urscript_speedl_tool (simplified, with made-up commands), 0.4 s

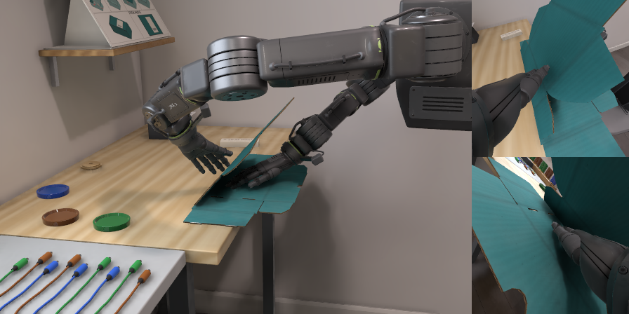R 54 471 1273, -22 97 -4, -95 -23 -20, 25, tips 46 87 63, 22 121 81, 3 130 84, -15 121 82, -34 103 71. L -49 379 1163, 42 86 -30, -23 -22 -95, 26, tips 47 -87 62, 23 -121 81, 4 -130 85, -15 -121 82, -34 -104 70. Base. Camera 1221, -1 28 96, 100 3 0

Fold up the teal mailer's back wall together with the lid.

right: speedl(in_tool([0.000, 0.000, 0.000, 0.00, 0.00, 0.00]), a=5)
right: rq_move(224)
right: set_thumb([0.000, 0.000, 0.000])
right: set_index([0.000, 0.000, 0.000])
right: set_middle([0.000, 0.000, 0.000])
right: set_ring([0.000, 0.000, 0.000])
right: set_little([0.000, 0.000, 0.000])
left: speedl(in_tool([-0.037, 0.008, -0.099, 0.30, -0.47, -0.35]), a=5)
left: rq_move(179)
left: set_thumb([0.000, 0.000, 0.000])
left: set_index([0.000, 0.000, 0.000])
left: set_middle([0.000, 0.000, 0.000])
left: set_ring([0.000, 0.000, 0.000])
left: set_little([0.000, 0.000, 0.000])
set_base([0.000, 0.000, 0.000])
